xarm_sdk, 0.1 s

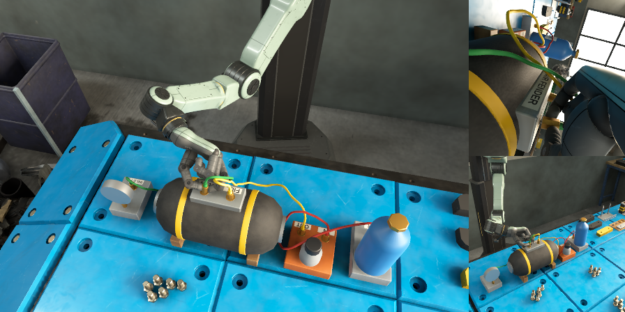R 725 -328 1013, 91 -3 -42, 6 100 4, 0, tips 16 47 126, 24 74 131, 8 54 76, -14 51 67. Base. Camera 1201 -238 1790, -60 -1 -80, 2 100 -3
arm.set_servo_cartesian([725.0, -328.2, 1012.6, 174.9, 65.1, 172.2])
arm.set_gripper_position(0)
arm.move_thumb(15.8, 46.9, 126.1)
arm.move_index(23.7, 74.2, 130.7)
arm.move_middle(8.3, 53.8, 75.8)
arm.move_ring(-13.7, 51.4, 67.2)
base.move(0.0, 0.0, 0.0)

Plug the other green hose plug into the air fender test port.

arm.set_servo_cartesian([725.1, -334.4, 999.5, 175.3, 64.7, 170.4])
arm.move_thumb(25.7, 69.0, 113.2)
arm.move_index(28.8, 49.0, 115.8)
arm.move_ring(-13.8, 51.4, 67.0)
base.move(0.1, 0.0, 0.0)
